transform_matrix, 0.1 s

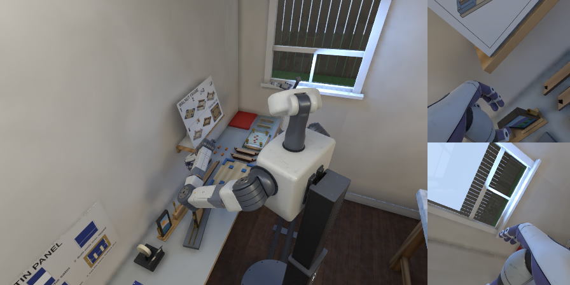R 445 -499 637, 98 -20 5, -18 -93 -31, 96, tips 15 -12 123, 21 106 124, 4 106 125, -13 107 122, -28 104 102. L 612 73 246, -6 14 -99, -95 -32 2, 36, tips 15 -22 124, 24 -72 125, 7 -72 125, -10 -40 66, -21 -39 59. Base. Camera -277 668 1245, 60 -52 -61, -69 -72 -6
right matrix: -0.106 -0.179 0.978 0.445 -0.293 -0.935 -0.202 -0.499 0.950 -0.308 0.047 0.637; gripper: 0.096; thumb: 0.015 -0.012 0.123; index: 0.021 0.106 0.124; middle: 0.004 0.106 0.125; ring: -0.013 0.107 0.122; little: -0.028 0.104 0.102
left matrix: 0.310 -0.948 -0.063 0.612 -0.939 -0.316 0.135 0.073 -0.148 0.017 -0.989 0.246; gripper: 0.036; thumb: 0.015 -0.022 0.124; index: 0.024 -0.072 0.125; middle: 0.007 -0.072 0.125; ring: -0.010 -0.040 0.066; little: -0.021 -0.039 0.059
base: 0.000 0.000 0.000

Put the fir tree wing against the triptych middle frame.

right matrix: -0.106 -0.177 0.978 0.445 -0.292 -0.935 -0.201 -0.498 0.950 -0.307 0.047 0.637
left matrix: 0.311 -0.948 -0.063 0.620 -0.928 -0.317 0.197 0.078 -0.207 -0.002 -0.978 0.234; thumb: 0.015 -0.021 0.124; index: 0.023 -0.073 0.125; ring: -0.010 -0.040 0.067; little: -0.020 -0.039 0.059
